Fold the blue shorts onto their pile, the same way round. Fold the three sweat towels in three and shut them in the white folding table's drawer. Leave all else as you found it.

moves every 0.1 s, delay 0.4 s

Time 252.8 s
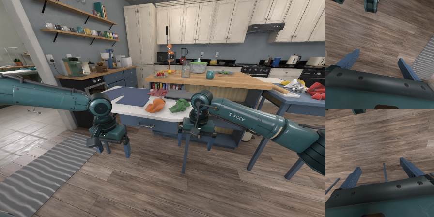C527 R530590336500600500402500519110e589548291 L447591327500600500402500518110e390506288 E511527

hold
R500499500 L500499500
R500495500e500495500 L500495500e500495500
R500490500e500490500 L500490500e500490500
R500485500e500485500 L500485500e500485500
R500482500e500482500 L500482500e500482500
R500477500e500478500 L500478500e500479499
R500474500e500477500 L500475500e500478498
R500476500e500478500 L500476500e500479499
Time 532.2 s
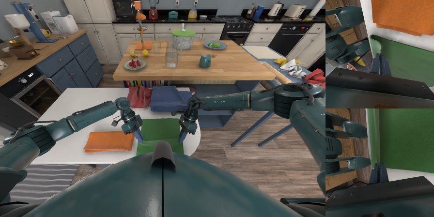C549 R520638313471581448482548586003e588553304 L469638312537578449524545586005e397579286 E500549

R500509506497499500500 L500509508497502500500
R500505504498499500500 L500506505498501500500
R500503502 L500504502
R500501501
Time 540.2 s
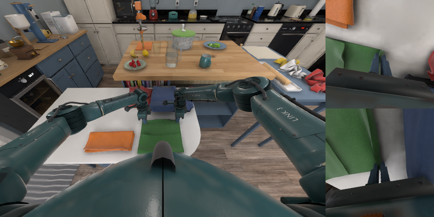C549 R521650354500600492499508600007e563553312 L467650351500600492499508600007e419573302 E500549

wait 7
R501501497501500499500 L499500498500500501500
R501496496502500499500 L499494497502500501500
R500489496504500500500 L500487496504500500500
R500482496506500501490 L500482496505500500490
R500478494507500500500 L500479494506500500500
R501478492506500500500e516479499 L500479492506500500500
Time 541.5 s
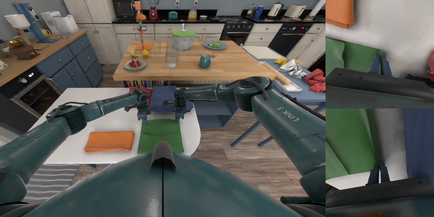C549 R521649353500600493499507600006e564551312 L467650350500600492499508600006e418573302 E500549

R500479490507500500500e516481498 L499479489507500500500
R500480487507500500500 L500481487507500500500
R500482484507500500500e515484497 L500483485507500500500
R500484483507500500500e516490495 L500484484507500500500
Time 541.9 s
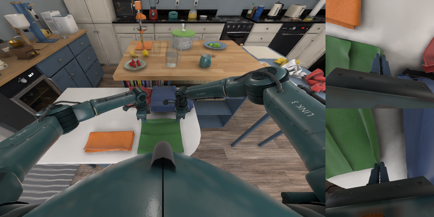C549 R521643351500600500499500600004e568545313 L467643349500600499499501600004e412571301 E500549

R500488481507500500500e515491495 L500487482507500500500
R500489480507500500500 L500490480507500500500
R500491479507500500500 L499492479507500500500
R500492479507500500500 L499493479507500501500
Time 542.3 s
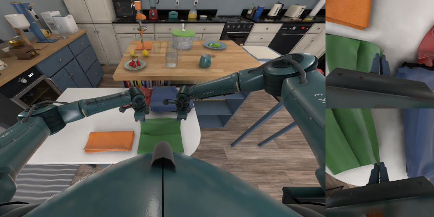C549 R521634345500599511499489599004e577536311 L467635343500599511499489599004e403568297 E500549

R501495478507501500500e507501497 L500495478507500501500
R500497478507501500500e511509496 L500497478507500500500
R500501477507500500500e508512498 L500500478507500500500e492503492
R501504478507500499500 L500503478507500500500e494503492
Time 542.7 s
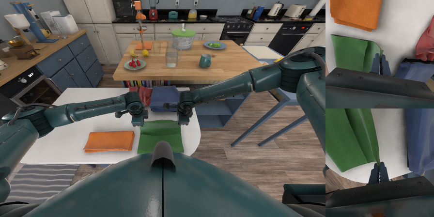C549 R521629336499598521499479598004e581532309 L467630334500598521499479598004e397567294 E500549

R501505478508500499500 L500505478507500500500
R500508478508500500500 L499508478507500501500
R500509480508500500500 L500509480508500501500
R500512481507500500500 L500511481508500500500
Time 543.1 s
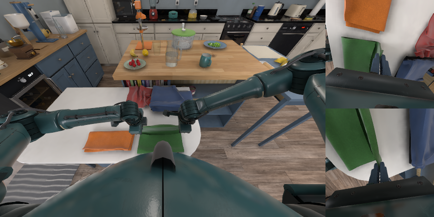C549 R521628327500595531499469595004e584535308 L467628325500595531499469595004e394568291 E500549

R500515482508500500500 L500514482508500500500
R500517484508500500500 L499517484508500500500
R500518486508500500500 L500519487508500500500
R500518489508500500500 L500519489508500500500
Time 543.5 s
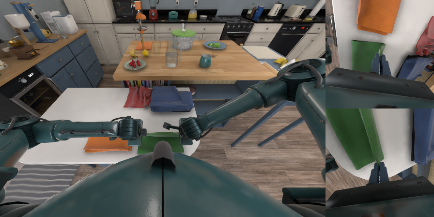C549 R521631319500592540500460592004e583540308 L467631317499592540499460592004e393572288 E500549

R500517492508500500500 L500517492507500500500
R500516495507500500500e488517500 L500515495506500500500
R500513496505500500500e484506504 L500512497505500500500
R500509498e482499505 L500508498504500500500
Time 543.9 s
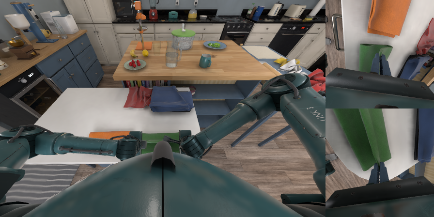C549 R521638312499587550499450587004e580550308 L467638310500587550499450587004e393578283 E500549

Re488496504
L500501500
R500500500501500500500
R500500500
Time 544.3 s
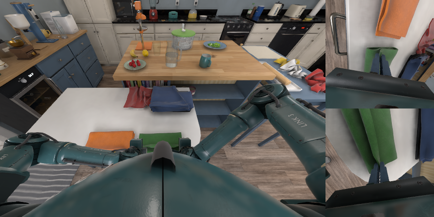C549 R521645309499581558499442581004e573557309 L467644307500581558499442581004e394583280 E500549

hold
R500500500500500500510 L500500501500500500510
R500499501 L500499502
R500498502500500500507 L500499502500500500507
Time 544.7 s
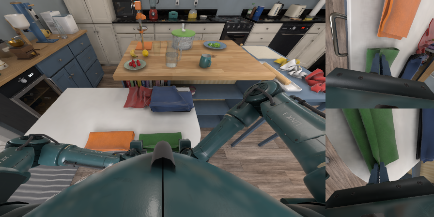C549 R521645309499581559500441581004e572556310 L467645307500581559499441581004e394583280 E500549

R500498503 L500498502
R500498503500500500507 L500498503500500500507
R500498503 L500498503
R500498502500500500507 L500498502500500500507
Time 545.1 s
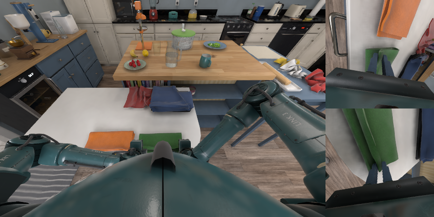C549 R521645309499581559499441581017e572556310 L467645308500581559499441581018e394583280 E500549

R500498503 L500498502
L500499502
R500499502 L500499502
hold
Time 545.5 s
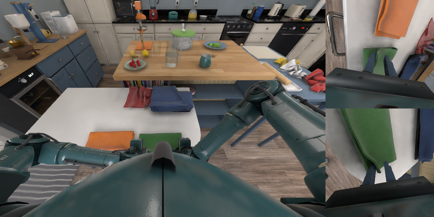C549 R521644311499581559499441581029e573555310 L467644309500581559499441581029e394582280 E500549

hold
hold
R500500496498500500500 L500500496499500500500
R500499491496500500500 L500499491497500500500
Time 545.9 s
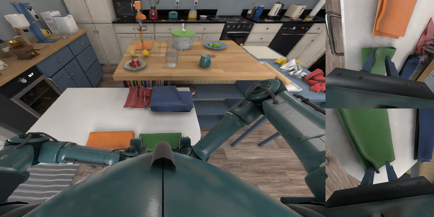C549 R521643311499581559499441581032e573554310 L467643310500581559499441581032e394582281 E500549

R500498487495500500500 L500498486494500500500e499497502
R500498483493500500500 L500498483493500500500
R500497481492500500500 L500497481492500500500
R500496480491500500500 L500496480491500500500
R501494482490500500500 L499493482490500500500
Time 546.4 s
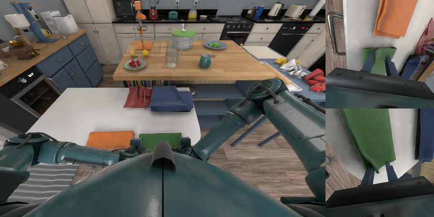C549 R521643309499583556499444583032e574553310 L467643307500583556499444583032e394581281 E500549

R501491485490500500500 L499491485490500500500
R501487489490500500500e511487499 L499487489490500500500
R501485493490500499500e516489497 L499485492490500500500
R502485496490500499500e516489496 L498485495490500500500
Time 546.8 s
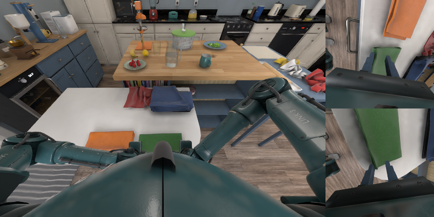C549 R521642302499588547499453588032e575553310 L467642300500588547499453588032e393581280 E500549

R501487497491500500500e511485498 L499487497491500500500
R500490498494500500500e506489499 L499490498494500500500
R500493499496500500500e504493499 L499493499496500500500
R501497499e502497499
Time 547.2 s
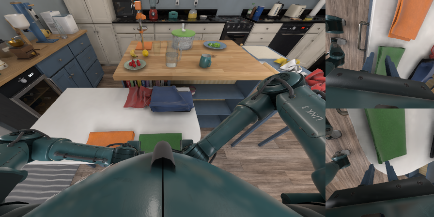C549 R522637297500594534499466594032e579548309 L467637295500594534499466594032e392578282 E500549

Re501497500 L500499500
hold
hold
R501495506499500502512 L497498506500498499508
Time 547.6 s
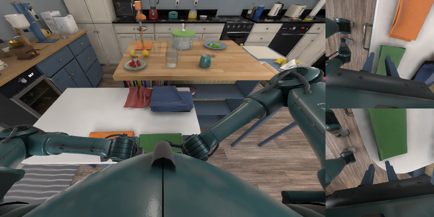C549 R522632296500597525499475597032e583544308 L466632294500597525499475597032e391576283 E500549

R503489513498500504500 L494496513500495498500
R506484520497500506500 L490493521500491497500
R508481525495499507500 L488492526500488496500
R508477529494499509500 L485490532500486495500
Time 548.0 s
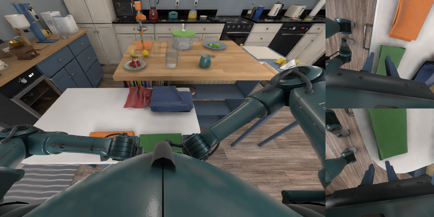C549 R522633296500597524499476597032e584543308 L466633295500597524499476597032e391575283 E500549

R508475531494499510500e534485476 L484489534500486495500
R508475530495499510500e531491476 L483489535500485495500
R508477527495499510500 L484489534499485495500
R506479524497499512500 L484489534499486495500
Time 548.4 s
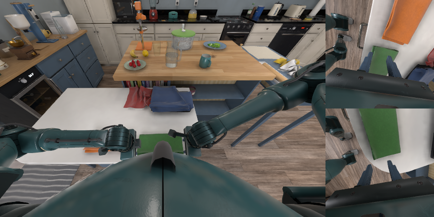C549 R524627304492598520501480598044e593536304 L463630302501597524487476596040e387572282 E500549

R505481519499500513500 L484491533500486495500
R505483515500500514500 L486494531500485495500
R504484513501500514500 L486496530500485495500
R504486512501501514500 L487500529500485495500
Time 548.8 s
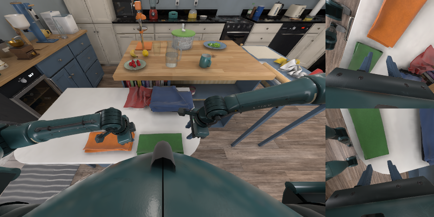C549 R527616316478597512502489599044e605530295 L456625316503597524465479591040e383567280 E500549

R504485512501501514500 L488504527499485496500e502498504
R504485512500500514500 L490506526499485496500
R504485511500500514500 L490505525499486496500
R504484511501500515500 L489505525499485496500
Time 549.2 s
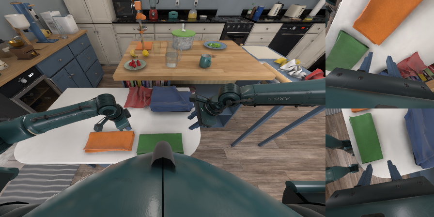C549 R529608324457590511504490599044e615531284 L449623331505597524443483580040e381565280 E500549

R504484511501500515500 L489505526499485496500
R504484512501500514500 L489505526500485496500
R503485511501500514500 L489506526500485495500
R502486509500499514500 L489506526499485495500
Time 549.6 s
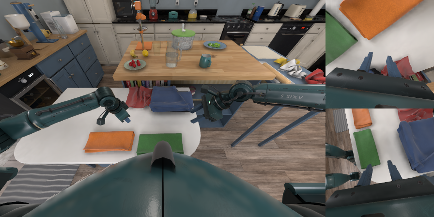C549 R531602328442580512507490599044e619534278 L445625341506597523428488568040e383565281 E500549

R502487508499498514500 L489505525499485496500
R501488507499498514500 L489505526499485496500
R500489506499497514500 L489505526500485496500
R499489506499497514500 L490505525500486496500
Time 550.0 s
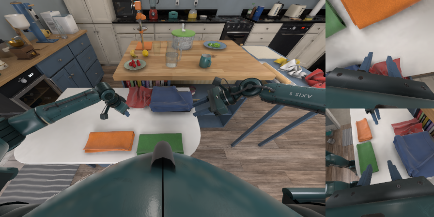C549 R532596333426566513509491599044e622539273 L440627351507597524414493551040e385566283 E500549

R499489506498497514500 L489505526499485496500
R500489506498497514500 L488506527499485496500
R500488506499497514500 L489507528499485496500
R500489506499497514500 L490510528500487496500
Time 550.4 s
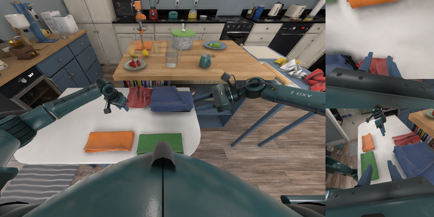C549 R533591336414551510508494600044e623543272 L435629362507597523405500531040e390568287 E500549

R500489506499497514500e494509508 L491514528500489497500
R501490505499497513500 L493517525500493498500
R500492504499497510500 L496518522
R501495503499498507500 L497516517
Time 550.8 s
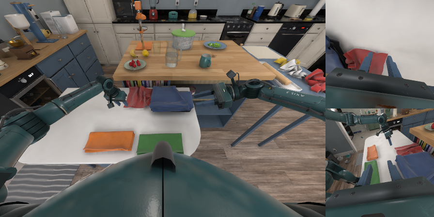C549 R533586338406533505504497600044e621548273 L430632373508597523401506510040e396569292 E500549

R500495502500499505500 L499512512
R500498501500500503500 L499506506
hold
hold
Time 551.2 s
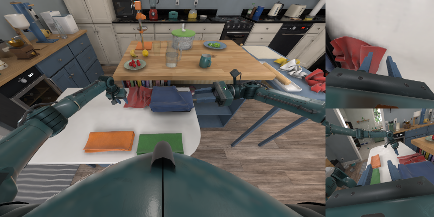C549 R533582341401515500500500600044e619552276 L427639383509597524400509499040e407570298 E500549

hold
L500504501500500501497
L500508502500500501497
L500511503500500500500
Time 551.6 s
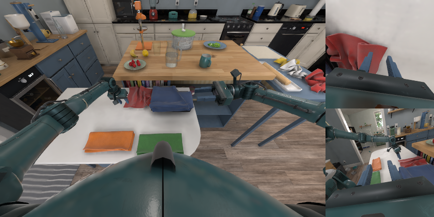C549 R533581341401510500499500600044e618553277 L427642387509597524400509499040e413570301 E500549

L500513503
L500514504
L500513504
L500509503
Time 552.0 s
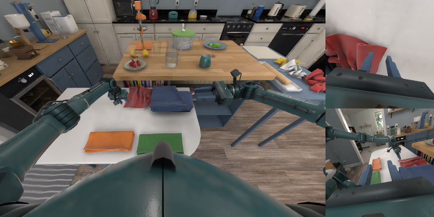C549 R533580341401510500500500600044e618553277 L427644387508597524400508499037e415570302 E500549

L500506502
hold
L500503500
hold
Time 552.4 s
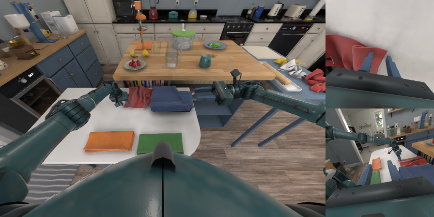C549 R533581341401510500500500600044e618553277 L427650388508597524400509499037e425569305 E500549

L500503500500500500496
hold
L501503500500500500494
L502503500e494503497
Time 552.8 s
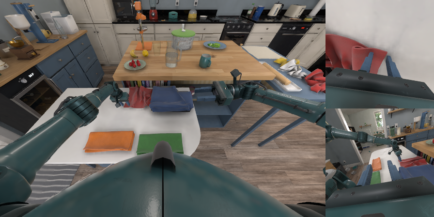C549 R533580341401510500500500600044e618553277 L427650389508597524400509499037e429568307 E500549

Le494504496
L500502499500500499500
L500502499500500499492
hold
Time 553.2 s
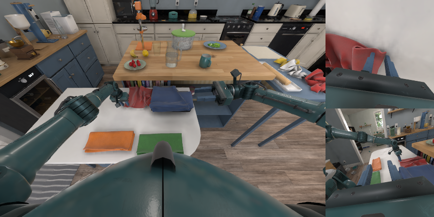C549 R533580341401510500500500600044e618553277 L427650389508597524400508499028e430567307 E500549

L500502499500500500503
hold
L500502499500500500493
hold
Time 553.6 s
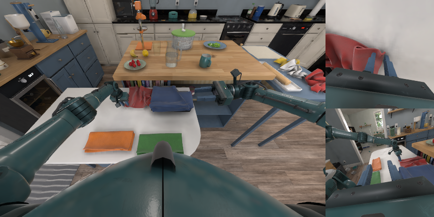C549 R533580341401510500500500600044e618553277 L427650389508597524400509499020e427568306 E500549

hold
hold
L499503499499500501495
hold
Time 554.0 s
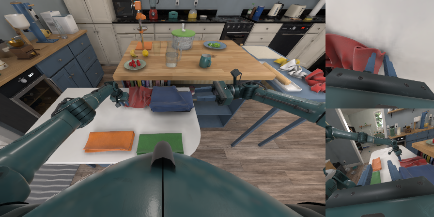C549 R533580341401510500500500600044e618553277 L427650389509597525400509499021e426569306 E500549

hold
L499503499500500500500
L499502499500500500494
L500503499500500500494
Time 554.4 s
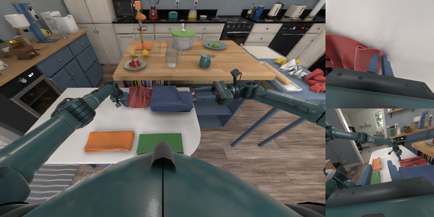C549 R533580341401510500500500600044e618553277 L427650389508597524400509500011e427568306 E500549

L499503499
hold
hold
L499503499499500500490
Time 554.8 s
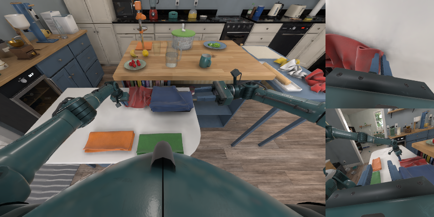C549 R533580341401510500500500600044e618553277 L428650389509597524400509500005e427569306 E500549

hold
L499503499500499501500
hold
hold
hold
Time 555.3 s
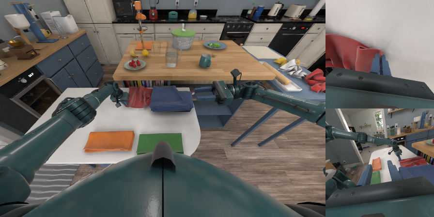C549 R533580341401510500500500600044e618553277 L428650389509597524400509500004e429568307 E500549

hold
hold
hold
hold
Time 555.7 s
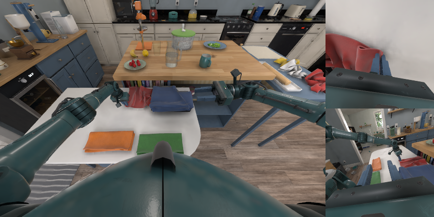C549 R533580341401510500500500600044e618553277 L428650389508597525400509499004e427569306 E500549

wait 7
L499496498500501500500
L498489497500502499500
L497480496500503499500
L498473497500503498500
L498471496500504498500
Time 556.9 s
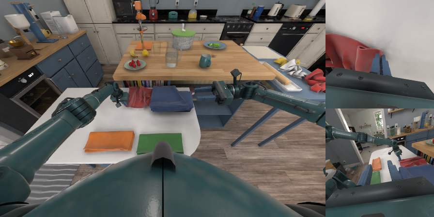C549 R533580341401510500500500600044e618553277 L428650389508597525400509499004e427569306 E500549

L498470494500505498500e473491493
L499468493501508499500e473489491
L499466491502511500500
L500464490503513500500
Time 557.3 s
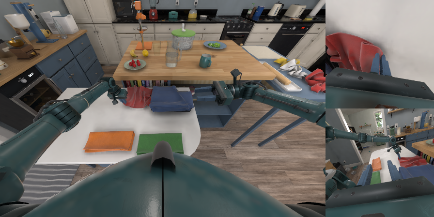C549 R533580341401510500500500600044e618553277 L427641388511596524401511503004e415570302 E500549

L500464488503514500500
L501464488503514500500
L501466489503513500500
L501467489503513500500
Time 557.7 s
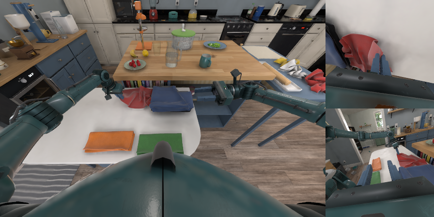C549 R533580341401510500500500600044e618553277 L426628385515596525402511515004e403566299 E500549

L501466489503513500500
L501467489502513500500
L501467489502514500500
L501467489503514500500e489486495
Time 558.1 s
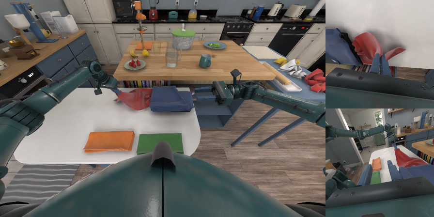C549 R533581341401510500500500600044e618553277 L427611379520594526408510537004e393561293 E500549

L501467489503513500500
L501468488503513500500
L502468488503514500500
L502470488503513500500
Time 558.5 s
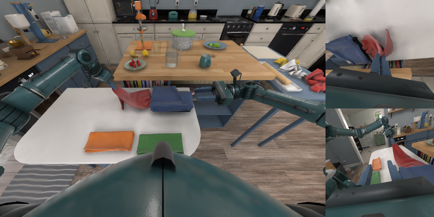C549 R533581341401510500500500600044e618553277 L427599375525593526415508552004e389558291 E500549

L504471489504513501500
L504472488504513501500
L505471488504513501500
L505472488504513501500
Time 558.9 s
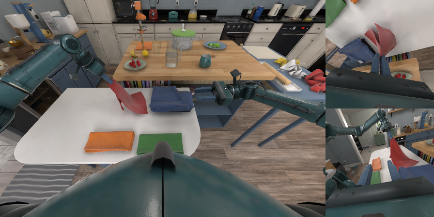C549 R533581341401510500500500600044e618553277 L427585371529592525427505568004e385553289 E500549

L505473488504513501500
L505473488504513501500
L505473488504513501500
L505473488504513500500
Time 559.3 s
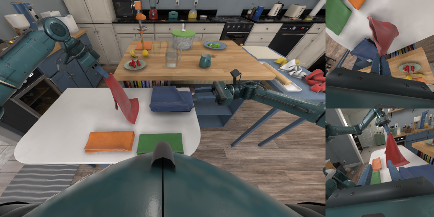C549 R533581341401510500500500600044e618553277 L429573366533591524440500580004e383549288 E500549

L506473488505513500500e498488500
L506472487505513501500
L507473487504513501500
L510475487504513501500
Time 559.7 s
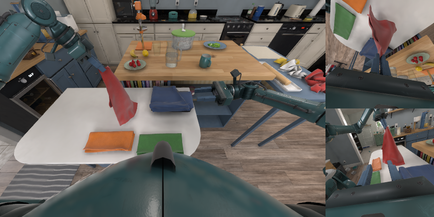C549 R533581341401510500500500600044e618553277 L431562361536590523456494590004e382546288 E500549

L514478488504513501500
L518480489504511501500
L521483490503509501500
L525487491503508502500
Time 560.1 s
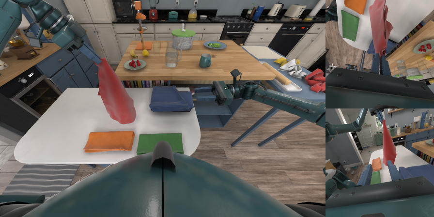C549 R533580341401510500500500600044e618553277 L434550356540589522473488596004e381541288 E500549

L528490492503507502500
L527492492503506501500
L523493493503506501500
L517494495502505501500
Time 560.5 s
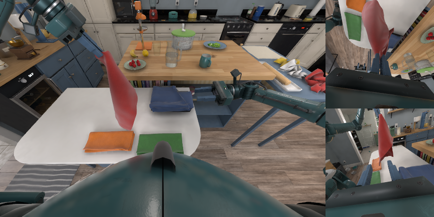C549 R533580341401510500500500600044e618553277 L442542351541589521488483598004e384538290 E500549

L512496497
L507498499501501500500
hold
L499500500
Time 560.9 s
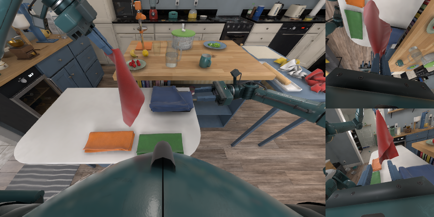C549 R533580341401510500500500600044e618553277 L453538348541589521498478598004e389536295 E500549

hold
hold
hold
hold
